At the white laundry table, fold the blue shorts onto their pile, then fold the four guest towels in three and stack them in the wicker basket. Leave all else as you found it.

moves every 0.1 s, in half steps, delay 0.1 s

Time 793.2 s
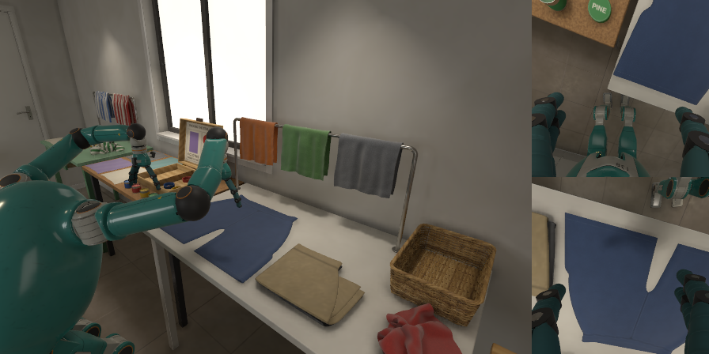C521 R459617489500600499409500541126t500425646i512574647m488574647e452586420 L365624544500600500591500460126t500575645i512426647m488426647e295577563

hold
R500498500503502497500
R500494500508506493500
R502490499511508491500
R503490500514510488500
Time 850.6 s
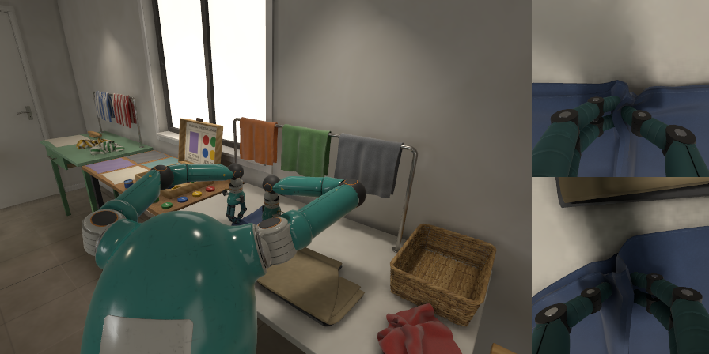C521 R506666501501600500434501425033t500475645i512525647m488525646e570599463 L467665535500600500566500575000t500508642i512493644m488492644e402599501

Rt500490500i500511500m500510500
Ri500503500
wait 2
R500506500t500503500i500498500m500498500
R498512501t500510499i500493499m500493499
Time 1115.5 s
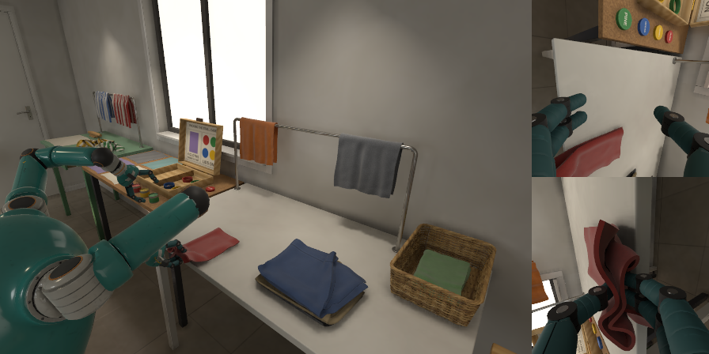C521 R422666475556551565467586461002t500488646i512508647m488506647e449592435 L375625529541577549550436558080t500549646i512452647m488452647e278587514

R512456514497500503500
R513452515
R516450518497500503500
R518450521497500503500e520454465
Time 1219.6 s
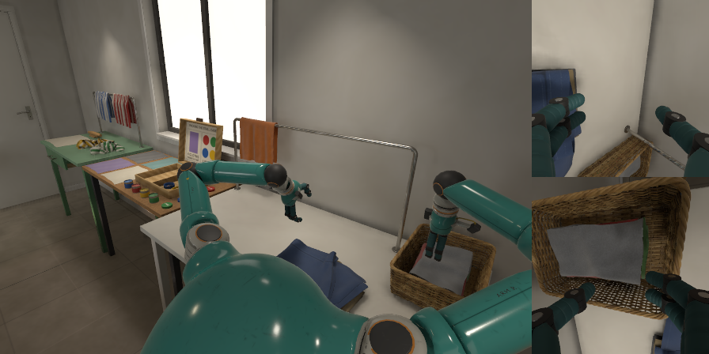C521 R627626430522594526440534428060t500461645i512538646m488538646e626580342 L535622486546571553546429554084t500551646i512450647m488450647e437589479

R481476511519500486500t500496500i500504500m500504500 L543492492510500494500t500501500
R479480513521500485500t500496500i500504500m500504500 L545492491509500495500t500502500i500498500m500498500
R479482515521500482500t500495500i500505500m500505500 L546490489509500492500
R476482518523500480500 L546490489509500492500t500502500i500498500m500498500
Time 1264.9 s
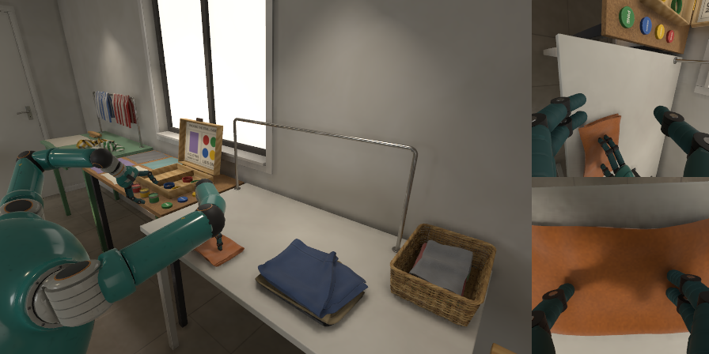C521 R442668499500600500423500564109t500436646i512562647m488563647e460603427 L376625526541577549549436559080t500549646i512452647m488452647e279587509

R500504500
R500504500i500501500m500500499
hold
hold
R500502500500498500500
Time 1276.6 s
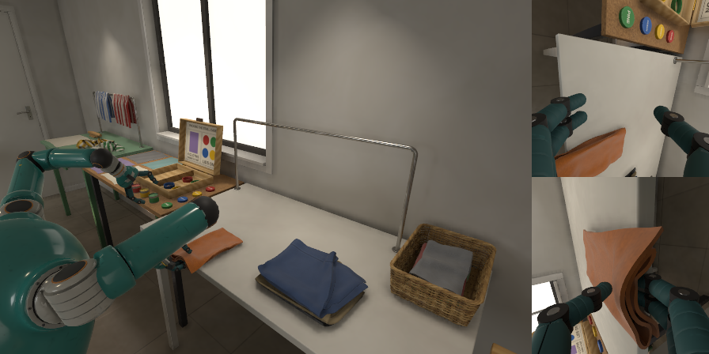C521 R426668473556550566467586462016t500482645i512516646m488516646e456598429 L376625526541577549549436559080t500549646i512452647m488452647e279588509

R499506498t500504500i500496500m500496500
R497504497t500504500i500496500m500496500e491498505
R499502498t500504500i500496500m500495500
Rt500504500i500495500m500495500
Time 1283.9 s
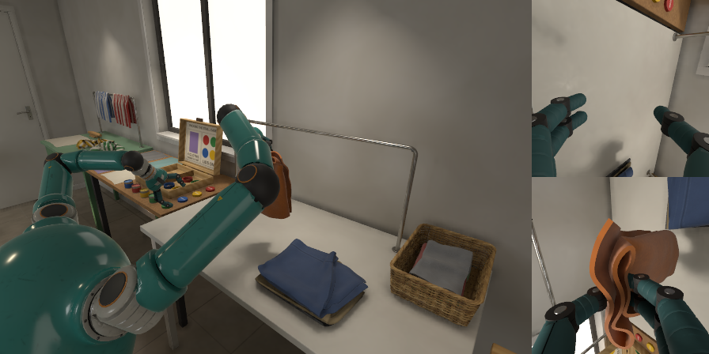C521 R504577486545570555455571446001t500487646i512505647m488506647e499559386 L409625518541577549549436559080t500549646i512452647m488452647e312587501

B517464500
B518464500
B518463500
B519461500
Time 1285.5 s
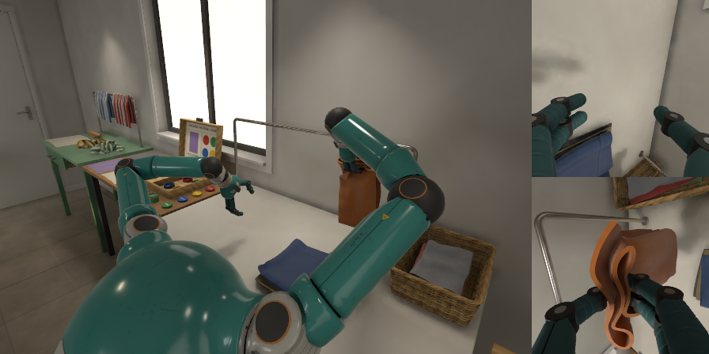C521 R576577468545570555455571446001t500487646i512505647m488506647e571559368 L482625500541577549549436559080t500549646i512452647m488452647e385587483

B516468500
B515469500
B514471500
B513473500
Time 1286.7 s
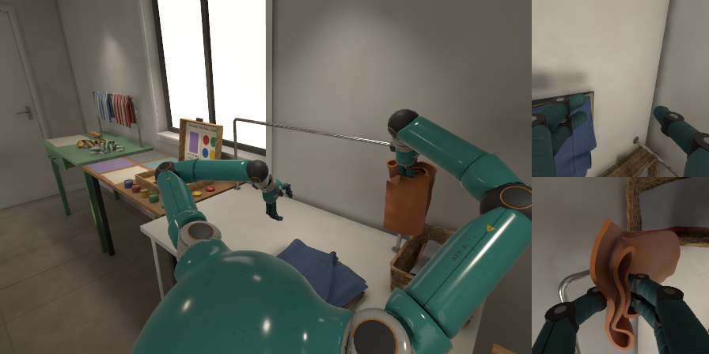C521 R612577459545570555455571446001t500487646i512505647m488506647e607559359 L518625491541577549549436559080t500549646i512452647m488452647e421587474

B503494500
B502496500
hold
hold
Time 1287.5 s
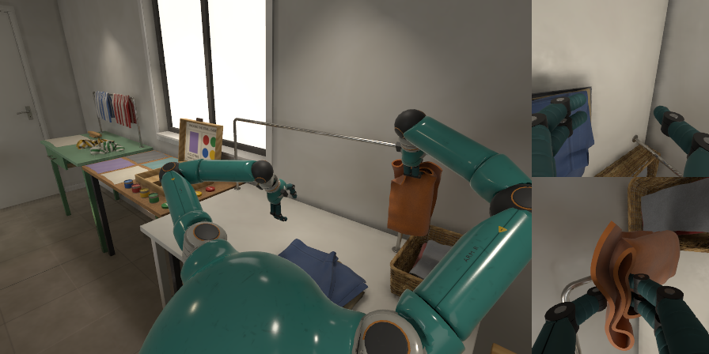C521 R615577458545570555455571446001t500487646i512505647m488506647e610559358 L521625490541577549549436559080t500549646i512452647m488452647e424587473

R510500494
R521500487
R529500485
R531500487
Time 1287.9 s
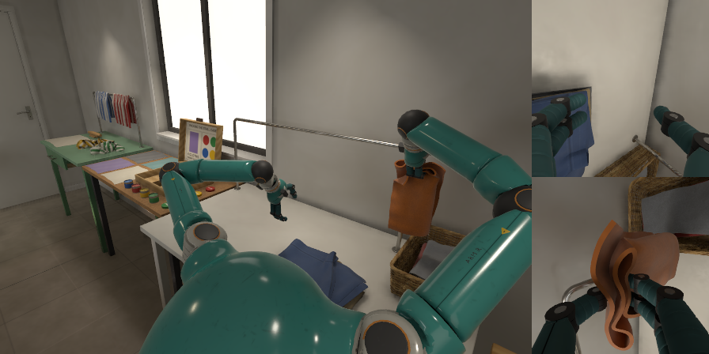C521 R618577457545570555455571446001t500487646i512505647m488506647e611560357 L521625490541577549549436559080t500549646i512452647m488452647e424587473

R532500488
R532500488
R535500488
R538502491
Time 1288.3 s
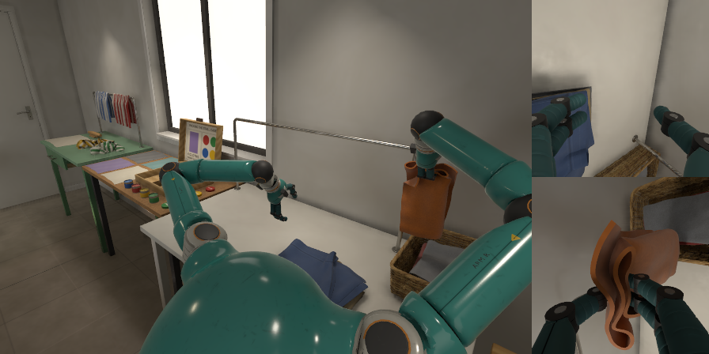C521 R625577454545570555455571446001t500487646i512505647m488506647e614562353 L521625490541577549549436559080t500549646i512452647m488452647e424587473

R537502494
R539502493
R539502496
R540502500
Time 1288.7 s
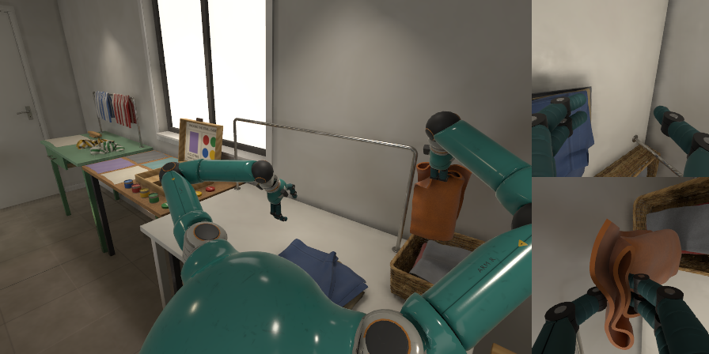C521 R633577452545571555455571446001t500487646i512505647m488506647e616564351 L521625490541577549549436559080t500549646i512452647m488452647e424587473

R542502503e501502502
R545506506
R544506512499500498500
R544508515
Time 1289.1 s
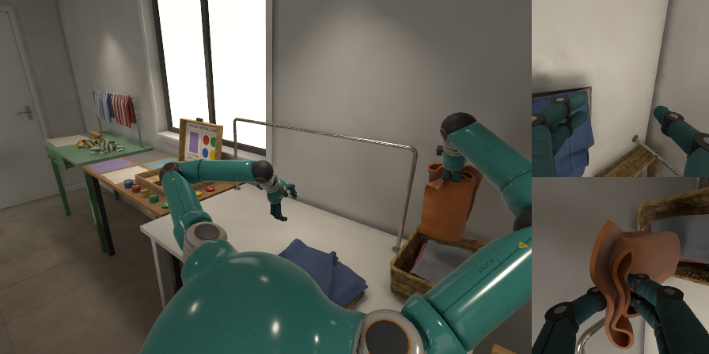C521 R642578453545571555455571446001t500487646i512505647m488506647e617565351 L521625490541577549549436559080t500549646i512452647m488452647e424587473

R540510519
R535510520
R531514521
R530518522500500500500
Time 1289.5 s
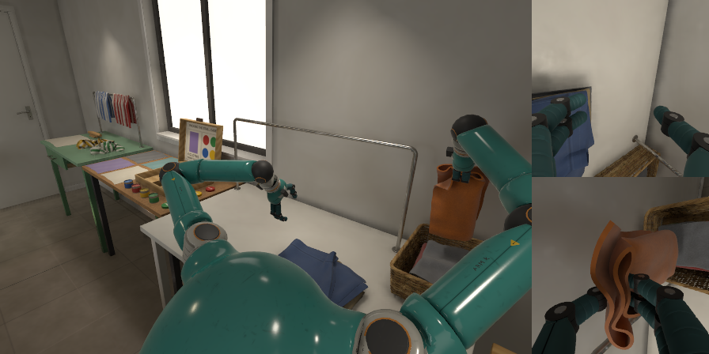C521 R651580457545571554455571445001t500487646i512505647m488506647e617568356 L521625490541577549549436559080t500549646i512452647m488452647e424587473

R527522525498500501500
R525526523
R522526523
R520528520
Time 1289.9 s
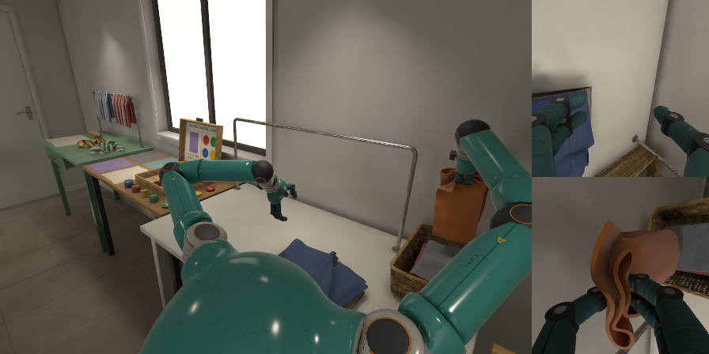C521 R657585462545572554454570445001t500487646i512505647m488506647e616571363 L521625490541577549549436559080t500549646i512452647m488452647e424587473

R516526518500500500500
R516526518
R512524516
R512524514
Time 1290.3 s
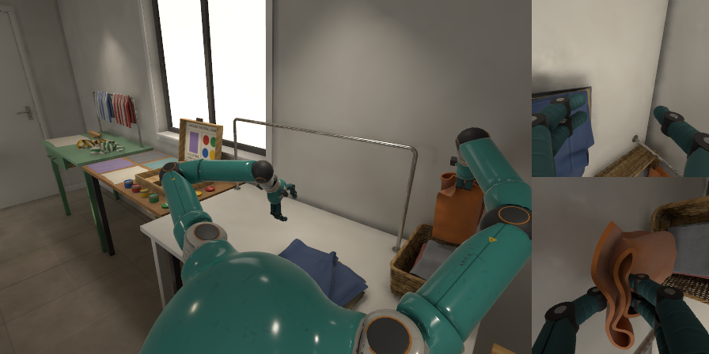C521 R661591466544572554454570445001t500487646i512505647m488506647e615574367 L521625490541577549549436559080t500549646i512452647m488452647e424587473

R510524512
R508522509e499504508
R504512505
hold
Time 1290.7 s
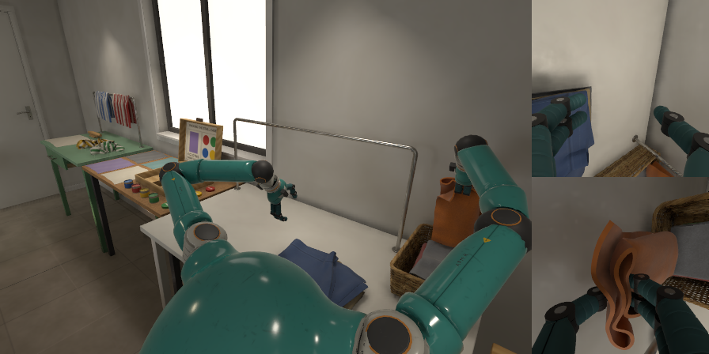C521 R664597469545572554454570445001t500487646i512505647m488506647e615577370 L521625490541577549549436559080t500549646i512452647m488452647e424587473

hold
hold
hold
R500500500
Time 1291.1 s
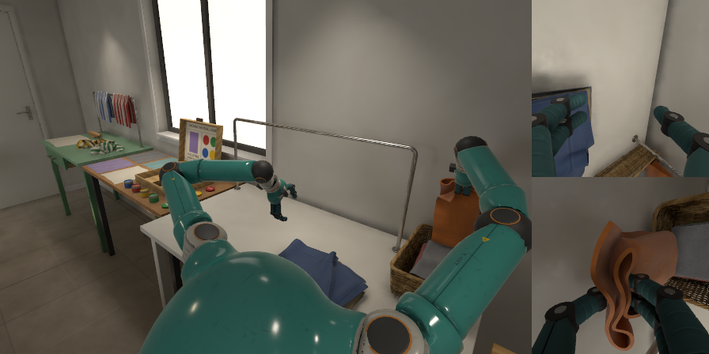C521 R664597469545572554454570445001t500487646i512505647m488506647e615576370 L521625490541577549549436559080t500549646i512452647m488452647e424587473

hold
hold
hold
hold
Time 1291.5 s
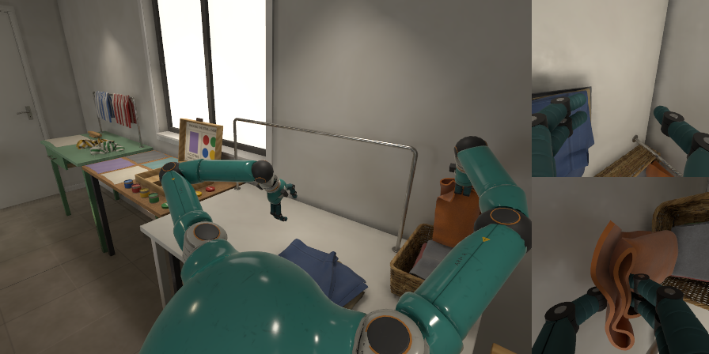C521 R664597469545572554454570445001t500487646i512505647m488506647e615576370 L521625490541577549549436559080t500549646i512452647m488452647e424587473

R500500500
hold
hold
hold
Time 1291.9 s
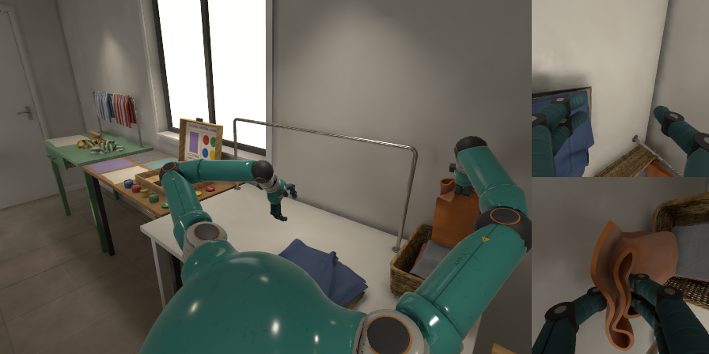C521 R664597469545572554454570445001t500487646i512505647m488506647e615576370 L521625490541577549549436559080t500549646i512452647m488452647e424587473

hold
hold
R507510508498500501500
R515522514
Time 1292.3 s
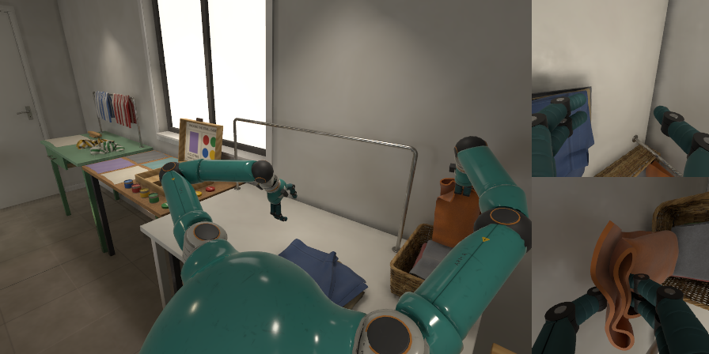C521 R664597469545572554454570445001t500487646i512505647m488506647e615576370 L521625490541577549549436559080t500549646i512452647m488452647e424587473

R510530512498500501500
R504530505
R497530497498500501500
R494532490497502503500
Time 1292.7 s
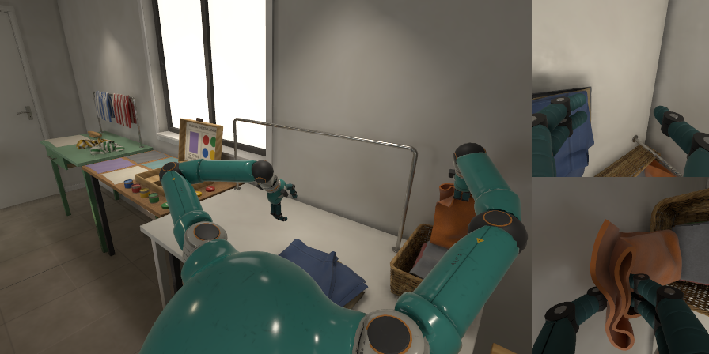C521 R666604471544573553454569444001t500487646i512505647m488506647e615580373 L521625490541577549549436559080t500549646i512452647m488452647e424587473

R487532485497500503500
R482530479497500503500
R479528473497500503500
R478528471497500503500
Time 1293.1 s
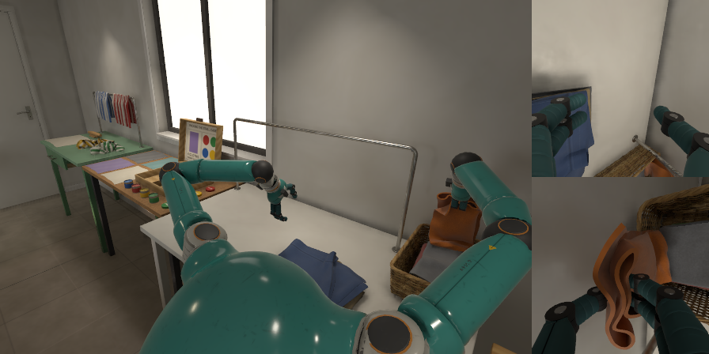C521 R662610467543575551452567443001t500487646i512505647m488506647e618581367 L521625490541577549549436559080t500549646i512452647m488452647e424587473

R478530471497500503500e515496466
R478532474497500503500
R476532476498500504500
R478532474497500505500
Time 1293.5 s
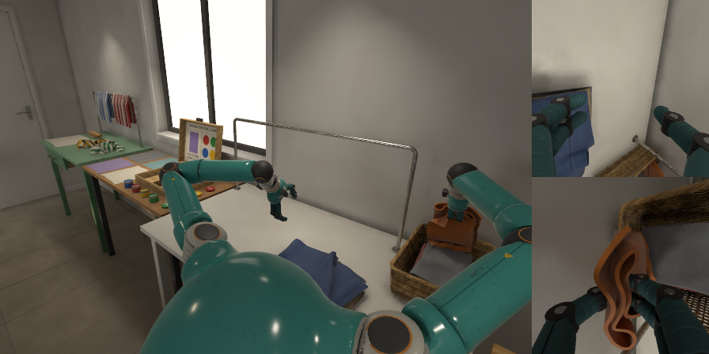C521 R657617461542576550451565442001t500487646i512505647m488506648e622581359 L521625490541577549549436559080t500549646i512452647m488452647e424587473

R479532473
R478534474497500503500
R478534474497500503500
R478534474495500504500
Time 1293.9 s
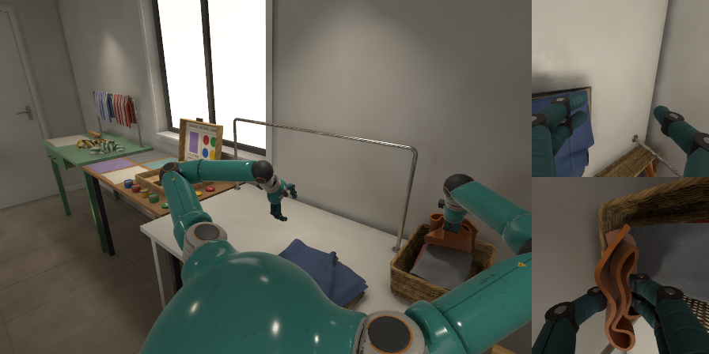C521 R652625455540578548449562441001t500487645i512505647m488506648e625583353 L521625490541577549549436559080t500549646i512452647m488452647e424587473

R479534476495500504500
R479534476495498504500
R481534474494498505500
R481534474494500505500e504502486
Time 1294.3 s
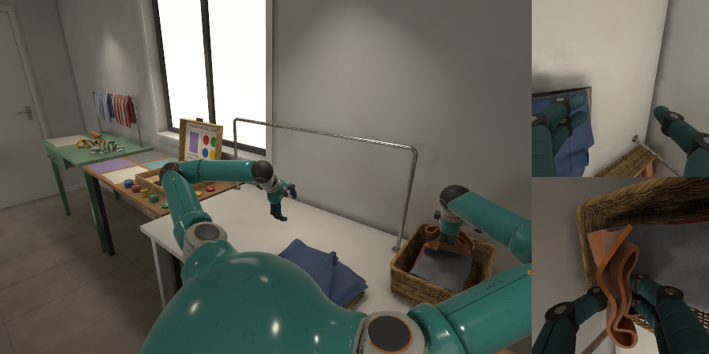C521 R648632450538581546448559438001t500487645i512505647m488506648e627584348 L521625490541577549549436559080t500549646i512452647m488452647e424587473

R479534476495500504500e502498487
R479532476495500504500
R479532476494500505500
R479532476494500505500
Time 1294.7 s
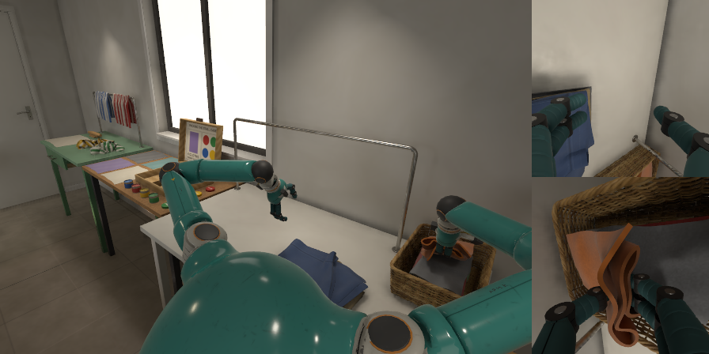C521 R643640444535583543446555436001t500487645i512506647m488506648e628585345 L521625490541577549549436559080t500549646i512452647m488452647e424587473

R480528477494500505500
R482528476492500507500
R480528477492500507500
R482528479494500505500
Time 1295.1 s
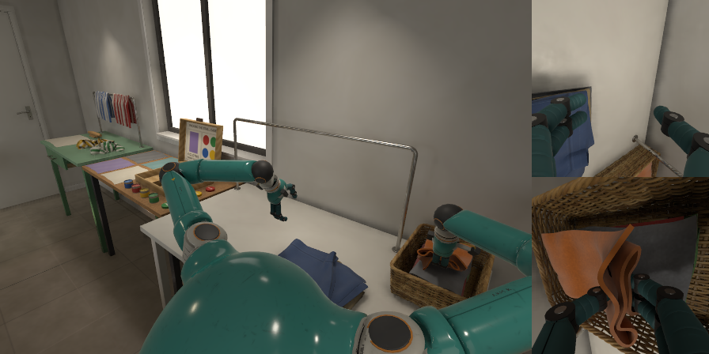C521 R639647439532587538444550433001t500487645i512506647m488506648e629586342 L521625490541577549549436559080t500549646i512452647m488452647e424587473

R483524480494500505500
R485524479494500505500
R483522480495500504500i500473484
R486520483495500504500
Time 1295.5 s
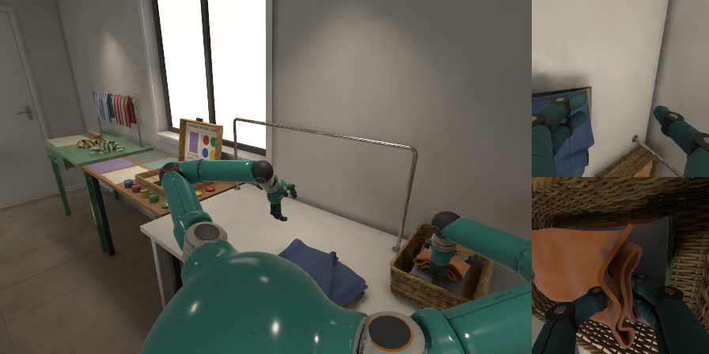C521 R635652434529589535443545432001t500488645i512506647m488506648e629588341 L521625490541577549549436559080t500549646i512452647m488452647e424587473

R491512489
hold
hold
hold
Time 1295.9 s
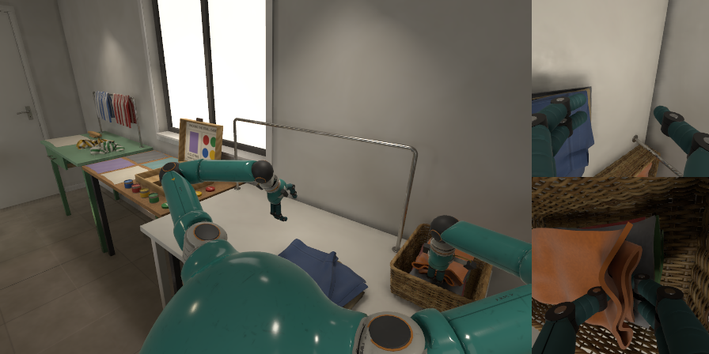C521 R633654432527590534442543431001t500488645i512506647m488506648e629588340 L521625490541577549549436559080t500549646i512452647m488452647e424587473

hold
R500500500
R503500503t500531481i500475485m500473484
R507498508t500521489i500485491m500484490
R509496511t500505498i500501498m500500497
R508496509t500494500i500511499m500510498
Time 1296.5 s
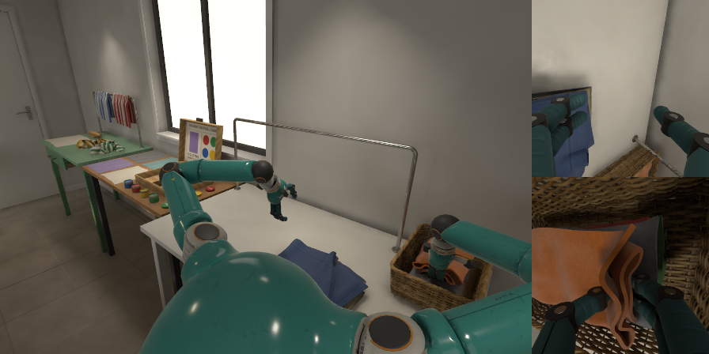C521 R634654433527590533442543431002t500488645i512507647m488507648e629588340 L521625490541577549549436559080t500549646i512452647m488452647e424587473

R505496506t500496501i500508499m500508499
R505496506t500489501i500512499m500513499
R505496506t500493501i500507500m500508500
R504496505t500492500i500508500m500508500
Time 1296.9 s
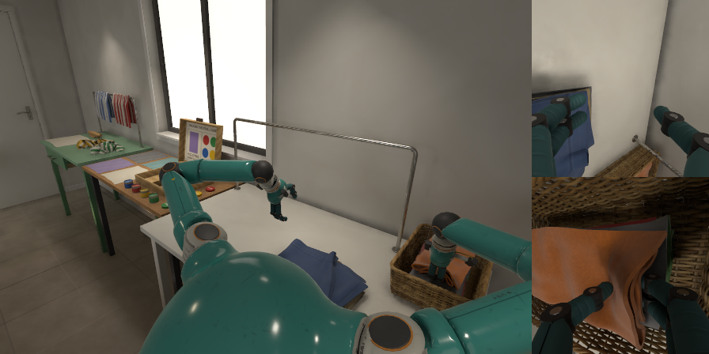C521 R635653435527590533442543431020t500481646i512518646m488518646e629588342 L521625490541577549549436559080t500549646i512452647m488452647e424587473

R504496505
R504496505t500494499i500506500m500505500
R504496505t500494500i500506500m500506500
R504496505t500494500i500506500m500506500
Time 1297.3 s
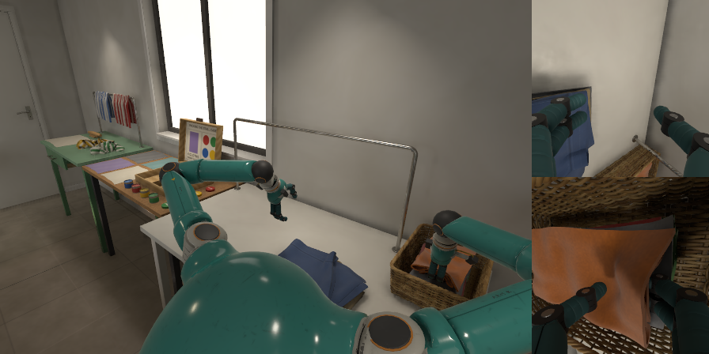C521 R636652436527590533442543431033t500474645i512525646m488525646e629588342 L521625490541577549549436559080t500549646i512452647m488452647e424587473

R504498505t500494500i500506500m500506500
R505498506t500495500i500505500m500506500
R504498505t500496500i500504500
hold
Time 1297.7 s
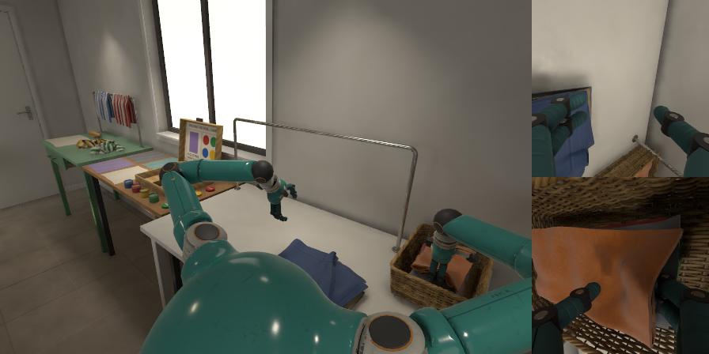C521 R637652437527590533442543431047t500467645i512531646m488531646e629588343 L521625490541577549549436559080t500549646i512452647m488452647e424587473

hold
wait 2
R499500498497500500500
R495500497494500502500
R493502495494500505500
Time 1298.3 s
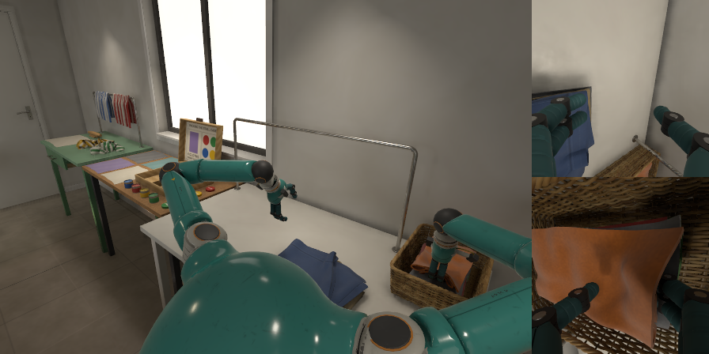C521 R637652437527590533442543431050t500466645i512533646m488533646e629588344 L521625490541577549549436559080t500549646i512452647m488452647e424587473

R495502494495500504500
R495502494494500505500e497492505
R493500492494500505500
R495500494494500505500
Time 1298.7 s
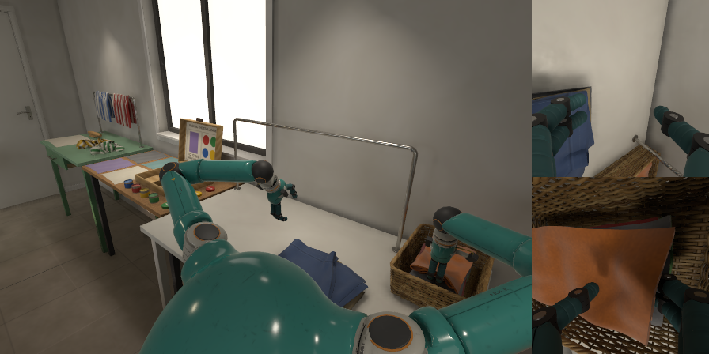C521 R636652435524593529441537429050t500466645i512533646m488533646e629588345 L521625490541577549549436559080t500549646i512452647m488452647e424587473

R495502494494500505500
R495500494494500505500
R495500494493500504500
R495500494492500507500
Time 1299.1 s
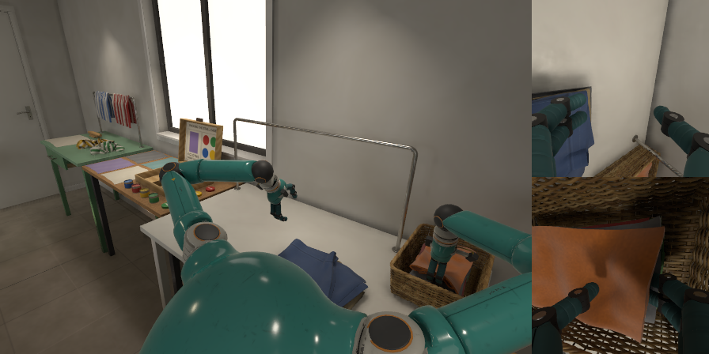C521 R635652434520595525439532427050t500466645i512533646m488533646e628587345 L521625490541577549549436559080t500549646i512452647m488452647e424587473

R495500494492500507500
R495498494494500505500
R495498494494500505500
R495498494492500507500
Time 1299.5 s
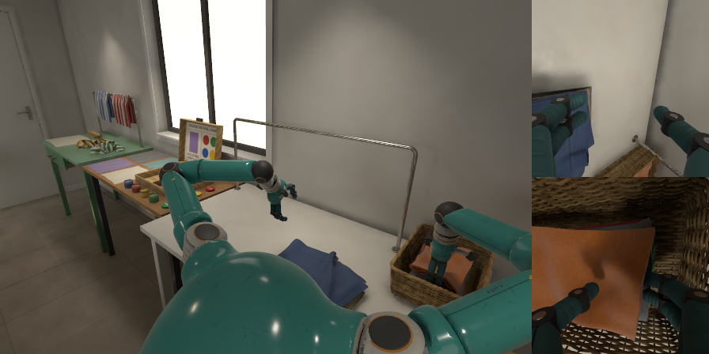C521 R633652432516597519438525426050t500466645i512533646m488533646e628587347 L521625490541577549549436559080t500549646i512452647m488452647e424587473

R496496495494500505500
R496492495495500504500
R495488494495500504500
R495482494497500503500
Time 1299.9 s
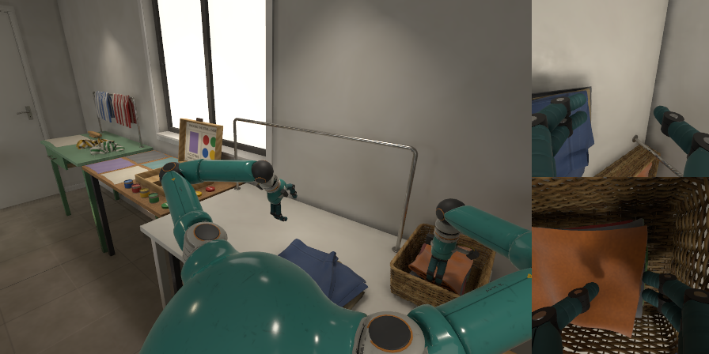C521 R632651431513598515437520425050t500466645i512533646m488533646e628587348 L521625490541577549549436559080t500549646i512452647m488452647e424587473

R496474495496500501500
R496472495
R496474495497500503500
R497474497
